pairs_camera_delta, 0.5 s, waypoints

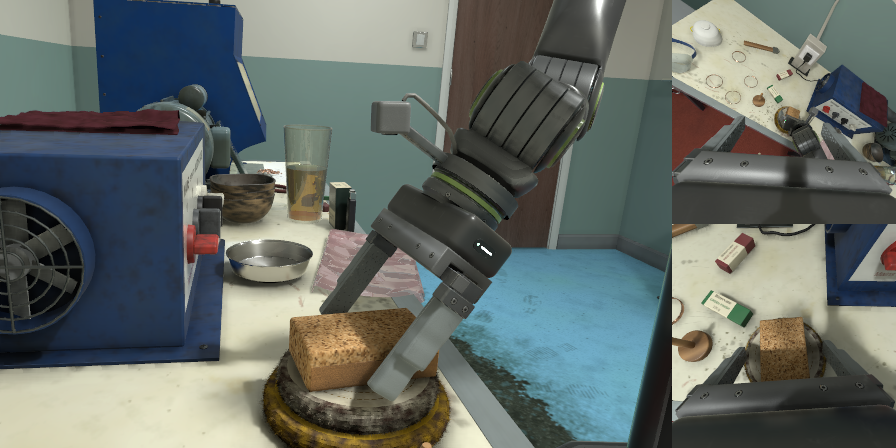R 18 87 417, -60 80 3, -30 -26 92, 110. L 223 -203 258, -71 70 7, -47 -54 70, 110. Camera 251, 5 -96 -26

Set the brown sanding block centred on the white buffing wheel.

R: position x=+7 y=-17 z=-4 rotation rx=-0.1 ry=+0.0 rz=+0.1 grip=+1 | L: position x=+0 y=+0 z=+0 rotation rx=+0.0 ry=+0.0 rz=+0.1
